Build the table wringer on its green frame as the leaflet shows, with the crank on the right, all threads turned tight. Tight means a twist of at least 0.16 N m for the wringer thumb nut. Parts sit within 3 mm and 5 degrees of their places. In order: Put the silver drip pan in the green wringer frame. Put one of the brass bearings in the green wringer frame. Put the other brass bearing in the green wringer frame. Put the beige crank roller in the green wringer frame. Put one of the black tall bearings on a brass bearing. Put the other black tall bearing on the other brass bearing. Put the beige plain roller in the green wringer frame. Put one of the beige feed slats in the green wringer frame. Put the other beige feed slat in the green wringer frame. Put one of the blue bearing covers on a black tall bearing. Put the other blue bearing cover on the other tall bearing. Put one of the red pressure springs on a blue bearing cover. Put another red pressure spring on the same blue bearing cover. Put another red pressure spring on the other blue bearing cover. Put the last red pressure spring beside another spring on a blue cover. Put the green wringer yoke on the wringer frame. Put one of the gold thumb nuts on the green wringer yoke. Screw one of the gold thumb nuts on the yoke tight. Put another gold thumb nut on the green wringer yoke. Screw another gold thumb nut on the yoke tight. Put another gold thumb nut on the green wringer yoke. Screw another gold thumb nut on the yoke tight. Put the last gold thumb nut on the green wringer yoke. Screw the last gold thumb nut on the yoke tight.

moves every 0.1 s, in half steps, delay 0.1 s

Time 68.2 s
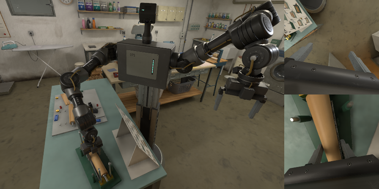C531 R434697382500600500579500562052e404592422 L590581354500600500594500465110e619503410

R497444509500502500530
R488414531502504501500e455436509
R480404558505510503500e441428520
R474402581505512503500e432428531
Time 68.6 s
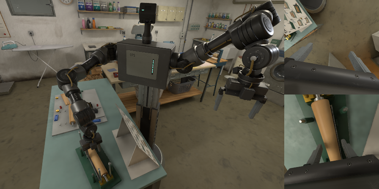C531 R434688384500600500579500561065e399585422 L590581354500600500594500465110e619503410

R469404593506514505500
R469410593507514504500
R470418588507514504500e449432538
R472442581507514502500e460438535
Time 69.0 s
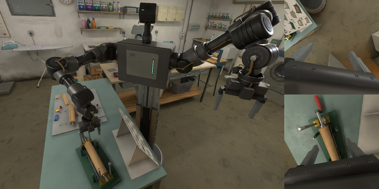C531 R428669401497600503584501554082e386572429 L590581354500600500594500465110e619503410

R473468579507512502500e467458531 Le497496503
R474494587509514502500
R468510597509514503500
R463534613511518503500
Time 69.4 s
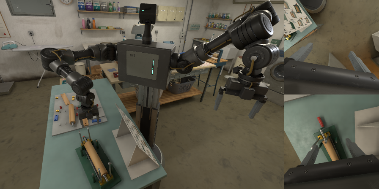C531 R423661416496600507589500546082e378563436 L590581354500600500594500465110e618502410

R461544620511518501500
R460550625511520501500
R460552627509520502500e452544571
R460550625509520503500
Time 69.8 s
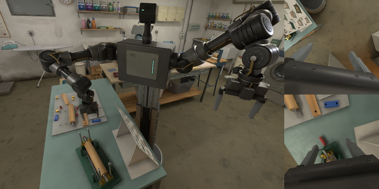C531 R417668436496599513593499536082e369571448 L590581354500600500594500465110e619502410

R460550627509518503500
R460550625511518503500
R460552627511520501500
R460552625509520502500e463544622
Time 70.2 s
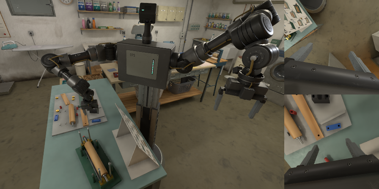C531 R408679464496598521598499522082e361580464 L590581354500600500594500465110e619502410

R462550624509520502500e470542630
R461548622509518503500e477538634
R463546615509518502500
R470536590505514503500
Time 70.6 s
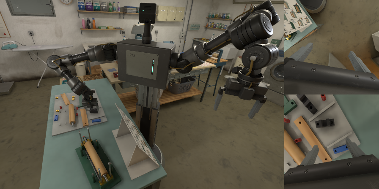C531 R401688485499596527599499510082e355588488 L590581354500600500594500465110e619502410

R479524563502510501500
R490512530502504501500
R497504511
hold
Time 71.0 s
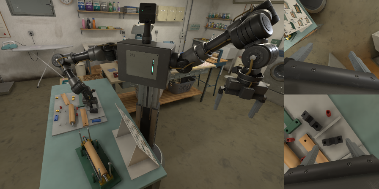C531 R396695503500595531600500501082e354589502 L590581355500600500594500465110e619502410

hold
hold
R501524498
R503548495500502500500
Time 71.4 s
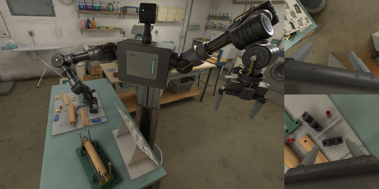C531 R396695503500595531600500501082e354589502 L590581354500600500594500465110e619502410

R503558495
R501548498
R502528499
hold
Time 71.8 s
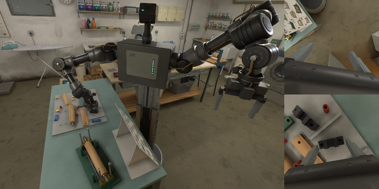C531 R397704502500595531600500500082e355595499 L590581354500600500594500465110e619502410

R500500500
R500500500500500500476
hold
hold
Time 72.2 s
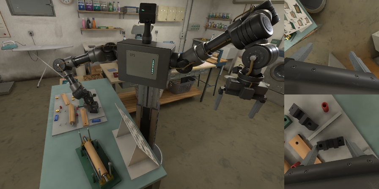C531 R397706502500595531600500500080e356596498 L590581355500600500594500465110e619502410

hold
hold
hold
R501474496
R505450488500496500500
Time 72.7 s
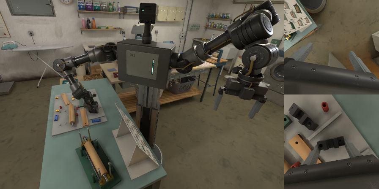C531 R397706502500595531600500500071e356596498 L590581354500600500594500465110e619502410

R511436467500478500500e495476464
R520438448500456500500e506490421
R525440424500436500500e520500377
R531444409500428500500e537502349
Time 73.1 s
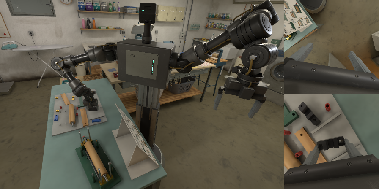C531 R399695496496595530599500514071e355592492 L590581355500600500594500465110e619502410

R532446399501424502500e557488318
R534446398501424502500e574464307
R534446398502424501500e589444315
R535446400502424501500e598436339
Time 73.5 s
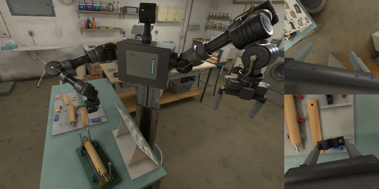C531 R404685480484595525584500555071e364589460 L590581354500600500594500465110e619502410

R535448400500426500500e602424367
R537446399500424500500e595422390
R537446399500426500500e589418415
R539446399500424500500e581418434
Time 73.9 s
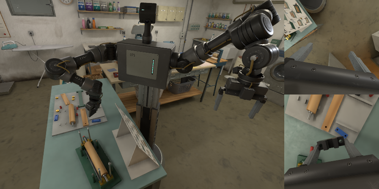C531 R411674458472595512540500592071e383575432 L590581354500600500594500465110e619502410

R538448397500426500500e562422456
R539450399500426500500e541430475
R536452404499430498500
R534456411498434499500
